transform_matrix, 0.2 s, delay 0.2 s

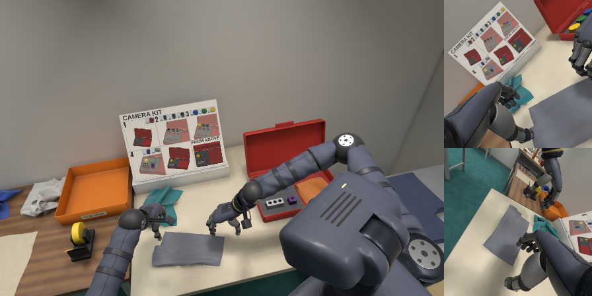R 481 64 88, -3 -2 -100, 48 88 -3, 71, tips 14 4 125, 21 90 125, 4 90 125, -13 90 122, -27 91 109. L 574 270 136, 5 -3 -100, -90 43 -6, 64, tips 19 -2 125, 21 -87 126, 4 -76 125, -13 -76 122, -28 -78 109. Base. Camera -77 249 977, 72 -26 -64, -39 -92 -7
right matrix: -0.875 0.483 -0.035 0.481 0.484 0.875 -0.017 0.064 0.022 -0.032 -0.999 0.088; gripper: 0.071; thumb: 0.014 0.004 0.125; index: 0.021 0.090 0.125; middle: 0.004 0.090 0.125; ring: -0.013 0.090 0.122; little: -0.027 0.091 0.109
left matrix: -0.432 -0.900 0.049 0.574 -0.902 0.431 -0.032 0.270 0.008 -0.058 -0.998 0.136; gripper: 0.064; thumb: 0.019 -0.002 0.125; index: 0.021 -0.087 0.126; middle: 0.004 -0.076 0.125; ring: -0.013 -0.076 0.122; little: -0.028 -0.078 0.109
base: 0.000 0.000 0.000

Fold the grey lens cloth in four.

right matrix: -0.961 0.278 0.001 0.474 0.278 0.960 0.025 0.079 0.005 0.024 -1.000 0.088; gripper: 0.075; thumb: 0.015 0.002 0.124; index: 0.021 0.092 0.125; middle: 0.004 0.092 0.125; ring: -0.013 0.092 0.122; little: -0.028 0.094 0.107
left matrix: -0.334 -0.942 0.030 0.578 -0.943 0.333 -0.008 0.274 -0.002 -0.031 -1.000 0.138; gripper: 0.044; thumb: 0.015 -0.017 0.124; index: 0.021 -0.077 0.126; middle: 0.004 -0.075 0.125
